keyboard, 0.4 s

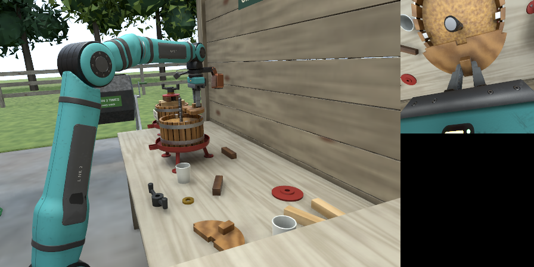R -24 190 1227, 0 100 0, -34 0 94, 21. Camera 457, -1 26 96, 100 5 0

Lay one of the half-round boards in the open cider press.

> a18 f10 s5 x21
